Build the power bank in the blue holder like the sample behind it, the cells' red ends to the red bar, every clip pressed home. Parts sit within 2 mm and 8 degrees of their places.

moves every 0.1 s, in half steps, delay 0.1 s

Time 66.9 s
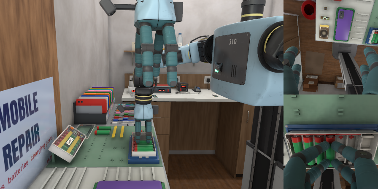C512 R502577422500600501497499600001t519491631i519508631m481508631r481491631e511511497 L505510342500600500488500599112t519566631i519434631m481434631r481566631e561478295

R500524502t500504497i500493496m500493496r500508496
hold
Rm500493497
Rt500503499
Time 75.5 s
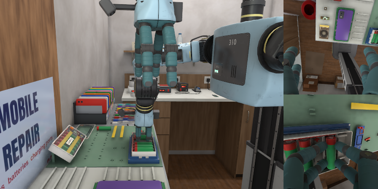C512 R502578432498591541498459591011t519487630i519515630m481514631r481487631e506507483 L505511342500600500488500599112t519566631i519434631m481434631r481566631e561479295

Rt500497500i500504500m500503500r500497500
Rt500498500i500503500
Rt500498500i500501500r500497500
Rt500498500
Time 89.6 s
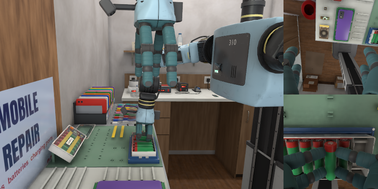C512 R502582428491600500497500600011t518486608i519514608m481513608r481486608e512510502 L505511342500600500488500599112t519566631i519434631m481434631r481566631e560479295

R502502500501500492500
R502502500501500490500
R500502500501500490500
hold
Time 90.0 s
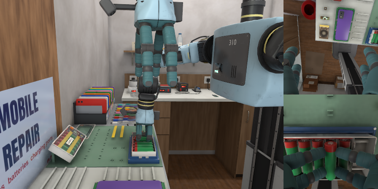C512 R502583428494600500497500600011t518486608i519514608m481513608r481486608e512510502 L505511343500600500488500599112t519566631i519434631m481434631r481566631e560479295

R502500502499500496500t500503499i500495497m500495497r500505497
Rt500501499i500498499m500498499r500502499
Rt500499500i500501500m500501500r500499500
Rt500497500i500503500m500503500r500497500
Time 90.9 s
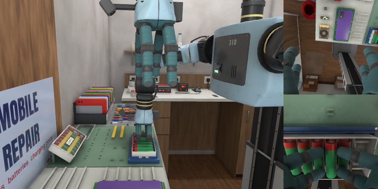C512 R502583428497600500497500600019t518483609i519517609m481517608r481483608e512511502 L505511343500600500488500599112t519566631i519434631m481434631r481566631e560479295

hold
Rm500501500
hold
Rm500501500
Rr500498501
Rm500501500
hold
Rt500505500i500495500m500497501r500503501
R500496502500500498500m500496501
R500492502i500495500r500504501
R500488502499502496500t500505500i500495500m500495500r500504500
R502486502t500505500i500501500m500495500r500505500
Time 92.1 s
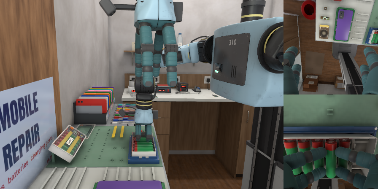C512 R502583428498600500497500600010t518487609i519514609m481515609r481485609e512510502 L505511342500600500488500599112t519566631i519434631m481434631r481566631e560479295

R502486502501502496500m500495500r500505500
R502488502t500505500m500495500r500504500
R502496500t500505500m500495500r500505500
R502506500m500495500r500505500
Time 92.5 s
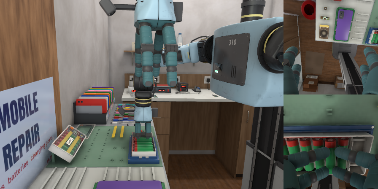C512 R502580428500600500498500600005t518492609i519514609m481509609r481490609e512510502 L505511342500600500488500599112t519566631i519434631m481434631r481566631e560479295

R502516502
R502520502i500497499m500498499r500502499
R502522502t500503498i500493496m500495496r500504496
R502524502t500504497i500491494m500492494r500507494
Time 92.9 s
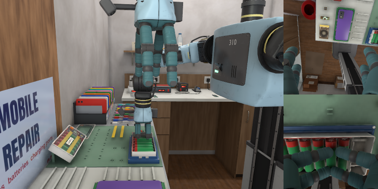C512 R502582428500600500498500600001t518496608i519513609m481507609r481493609e512510502 L505510342500600500488500599112t519566631i519434631m481434631r481566631e560479295

R502520502i500493496
hold
R502512502m500493497
hold
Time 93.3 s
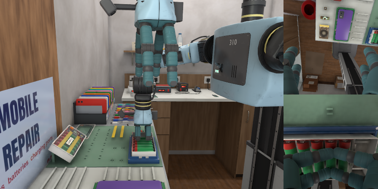C512 R502583428501600500498500600000t518498606i519510607m481505606r481494606e512511501 L505511343500600500488500599112t519566631i519434631m481434631r481566631e560479295

Rt500502500
hold
R502504502t500501500i500496497m500495498r500504498
R502492502t500494502i500501500m500502501r500498501
R499482518500502502500t500487503i500505501m500509502r500491502
R494474547499502506500t500485503i500507502m500511503r500489502
R489474582500504512500
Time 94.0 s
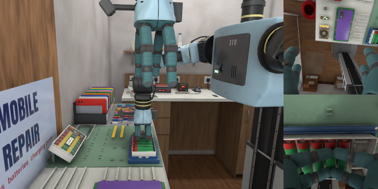C512 R502582429500600500498500600006t518490608i519512607m481510608r481490608e513510504 L505511342500600500488500599112t519566631i519434631m481434631r481566631e560479295

R487482613500504516500r500495501
R484490631501506518500t500499500
R483496638501506518500
R481496638501506518500m500501500
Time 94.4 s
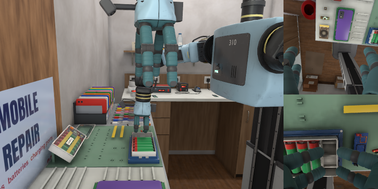C512 R500579444493600500500500600018t518483609i519517609m481516609r481483609e521507517 L505510342500600500488500599112t519566631i519434631m481434631r481566631e561479295

R481498638502506518500
R482498634502506518500
R485500625502506518500
R488506601502504514500
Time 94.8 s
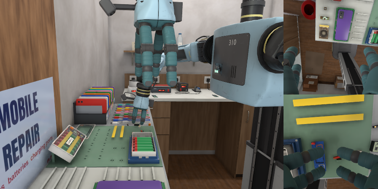C512 R496579469481598500504501600018t518483609i519517609m481517609r481483609e544503535 L505510343500600500488500599112t519566631i519434631m481434631r481566631e560479295

R493518566
R496522533
hold
hold
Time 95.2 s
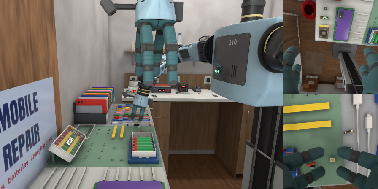C512 R494581480477597501505500600018t518483609i519517609m481517609r481483609e550502538 L505510343500600500488500599112t519566631i519434631m481434631r481566631e560479295

hold
hold
R502512502500500502500t500501500i500499500m500499500r500501500
R500524502t500502499i500497499m500497498r500503499
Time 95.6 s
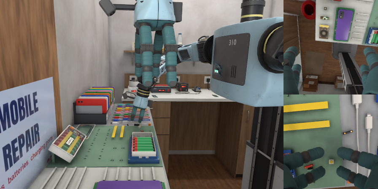C512 R494582481477597501505500600018t518483609i519517609m481517609r481483609e550503538 L505511343500600500488500599112t519566631i519434631m481434631r481566631e560479295

R500534502t500503500i500497500m500497500r500503500
R500532500t500502499i500498499m500497499r500502499
R502522500t500500501i500500501m500500501r500500501
Rt500500501i500500501m500500501r500500501
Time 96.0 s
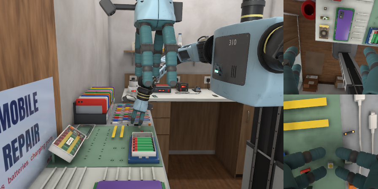C512 R494587481476597502505500600012t518486609i519514608m481514609r481486608e549504537 L505510343500600500488500599112t519566631i519434631m481434631r481566631e560479295

hold
Rt500501500
Rt500505500i500495500m500495500r500505500
Rt500505500
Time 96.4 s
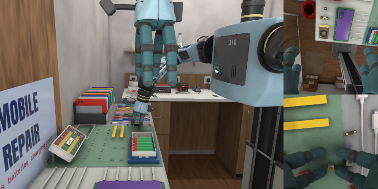C512 R494588481476597501505500600012t518486609i519514609m481514610r481486609e549504537 L505510343500600500488500599112t519566631i519434631m481434631r481566631e560479295

Rt500505500i500495500m500495500r500505500
Rt500505500i500495500m500495500r500505500
Rt500505500i500495500m500495500r500505500
Rt500504500i500495500m500500499r500501500
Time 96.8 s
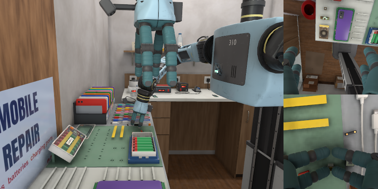C512 R494588481476597501505500600000t518492610i519508609m481508609r481492609e549504537 L505510343500600500488500599112t519566631i519434631m481434631r481566631e560479295

Rt500501498i500498498m500497498r500503498
hold
hold
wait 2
R502490500
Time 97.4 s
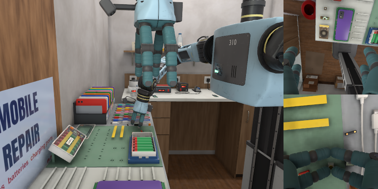C512 R494588481476597502505500600000t518493608i519507608m481508609r481492609e549504537 L505511343500600500488500599112t519566631i519434631m481434631r481566631e560479295

R504478497500498500500
R507460481
R515452460500496500500
R526460428500494500500e459496483
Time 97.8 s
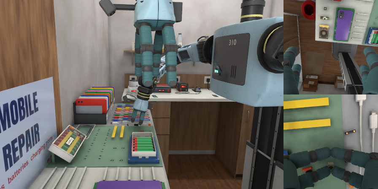C512 R494584479476597501505500600000t518493608i519507608m481508609r481492609e549503537 L505510343500600500488500599112t519566631i519434631m481434631r481566631e560479295

R535478404500492500500
R536494398500492500500
R533504405500492500500
R525512434
